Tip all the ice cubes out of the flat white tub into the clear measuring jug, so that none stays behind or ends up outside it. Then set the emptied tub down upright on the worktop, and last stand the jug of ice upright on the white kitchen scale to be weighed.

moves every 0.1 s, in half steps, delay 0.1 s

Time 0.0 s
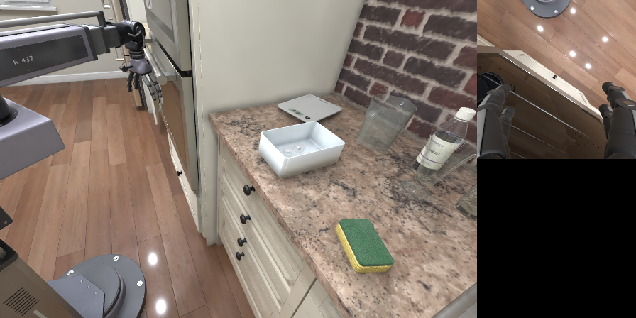C538 R404606500500600500412500547126t518426647i518574647m482574647r482426647e395545476

hold
R497500492498500501500
R494500481496500501500
R487500462492500503500
R480498441489500504500
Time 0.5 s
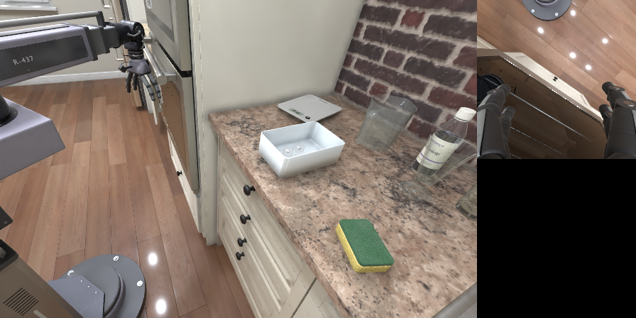C538 R403606497499600498412500547126t518426647i518574647m482574647r482426647e395545475

R475498426485500505500
R471496419484500508500
R471496421484502508500
R474494424483502506500
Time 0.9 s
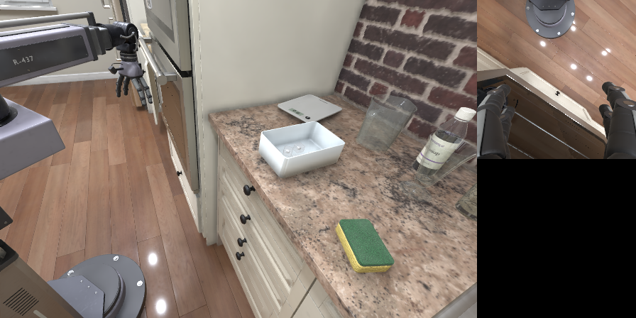C538 R398606481495599488412501547126t518426647i518574647m482574647r482426647e392545467

R478494436487500504500
R484496459491500503500
R490498478494500502500
hold
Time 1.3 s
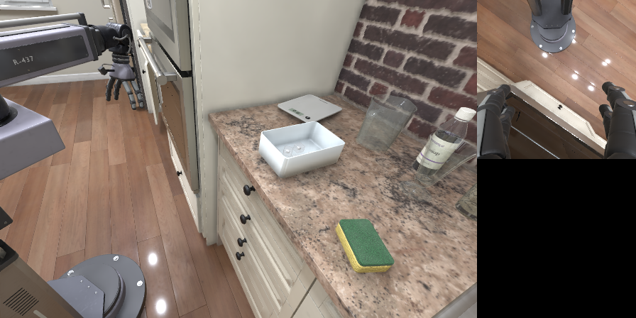C538 R393605469492598479412503547126t518426647i518574647m482574647r482426647e389545459

hold
hold
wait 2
R500504500
R500512500e502512499
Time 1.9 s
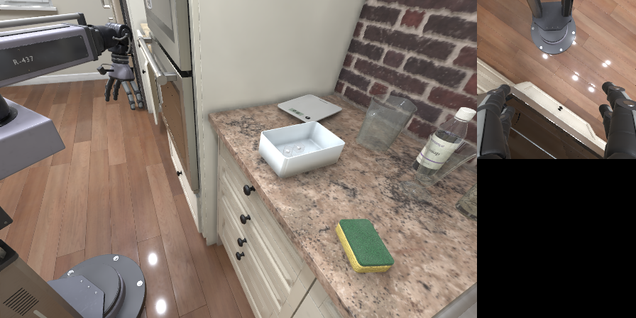C538 R393605469492597479412503547126t518426647i518574647m482574647r482426647e389545458

R500520500e502520499
R500526500e502526499
R500532500e500532500
R500540500e500538500
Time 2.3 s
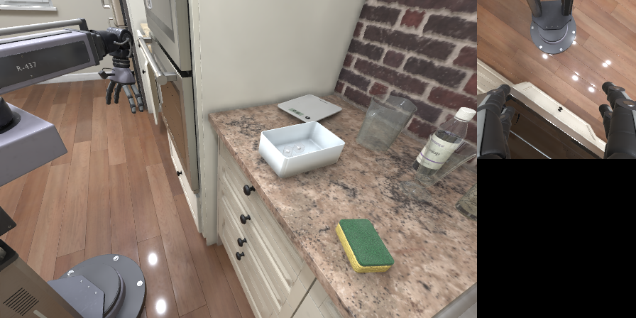C538 R393609469492597479412503547126t518426647i518574647m482574647r482426647e389548458

R500548500e499542498
R500554500e499544496
R500558500e499544496
R500556500e499546498
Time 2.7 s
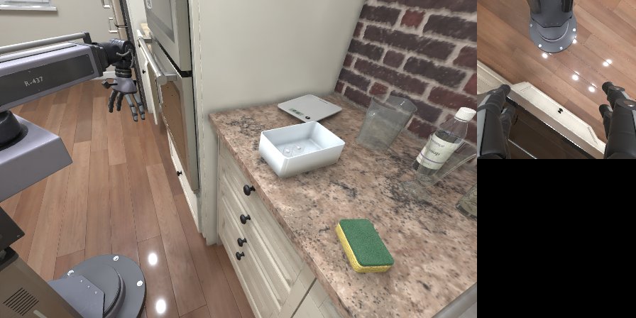C538 R393619469492598479412503547126t518426647i518574647m482574647r482426647e389557458

R500556500e499546498
R500558500e500544500
R500558500e500546500
R500556500e500546500
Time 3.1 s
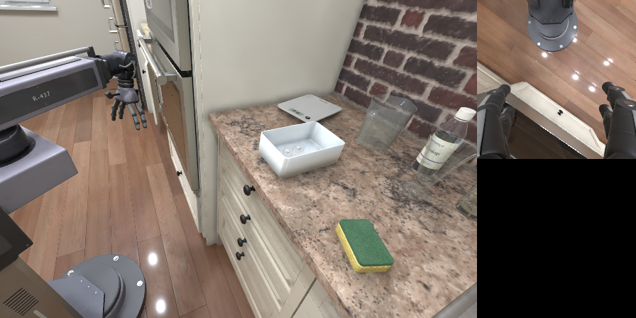C538 R393629469492598480412503547126t518426647i518574647m482574647r482426647e389567458

R500558500e500544500
R500560500e499546498
R500560500e499544498
R500556500e501546502
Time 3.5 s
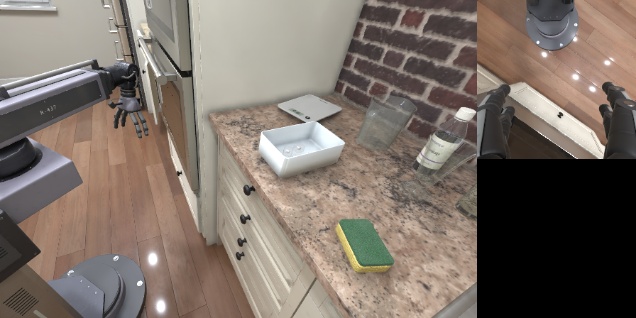C538 R393639469493598480412503547126t518426647i518574647m482574647r482426647e389577458

R500556500e500546500
R500558500e500546500
R500558500e499546498
R500558500e500544500
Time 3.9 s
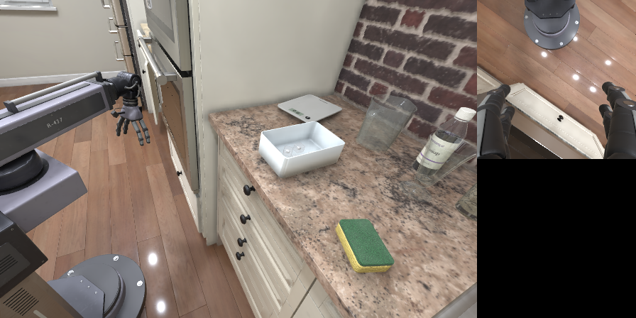C538 R393649469492598480412503547126t518426647i518574647m482574647r482426647e389588458

R500558500e500544500
R500560500e500546500
R500558500e500544500
R500558500e500544500
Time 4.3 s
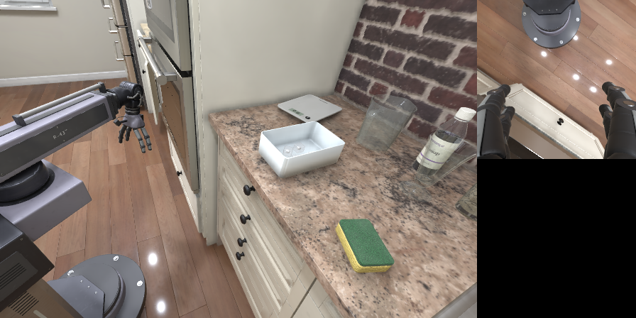C538 R393659469493598480412503547126t518426647i518574647m482574647r482426647e389597458

R500556500e500546500
R500558500e500544500
R500556500e500544500
R500556500e500544500
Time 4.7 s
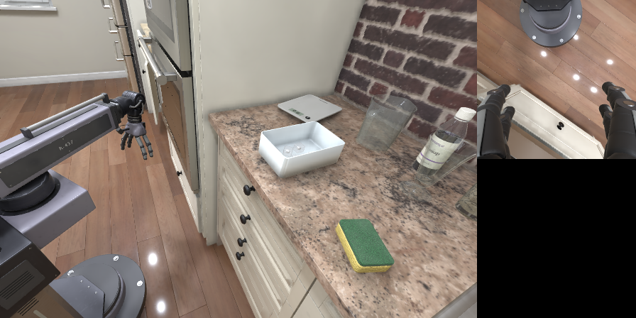C538 R393669469492598480412503547126t518426647i518574647m482574647r482426647e389608458

R500558500e500544500
R500556500e500544500
R500558500e500546500
R500556500e500546500
